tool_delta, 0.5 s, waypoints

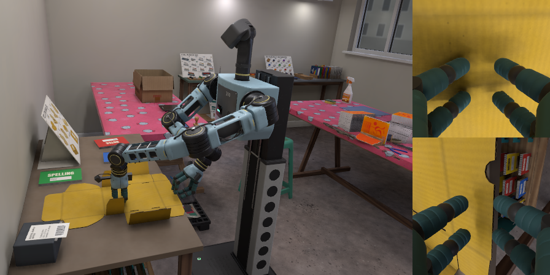R -74 704 1255, -59 78 -22, 73 63 27, 22, tips 18 -19 131, 19 19 131, -19 19 131, -19 -19 131. L -311 707 1186, -9 96 25, -34 -26 90, 21, tips 19 19 131, 19 -18 131, -19 -18 131, -19 19 131. Base. Camera 729, 2 34 94, 100 -6 0

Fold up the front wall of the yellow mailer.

R500487509501500500501t500500500i500500500m500500500r500500500 L499496511499500500518t500500499i500482503m500485504r500500500 B500500500
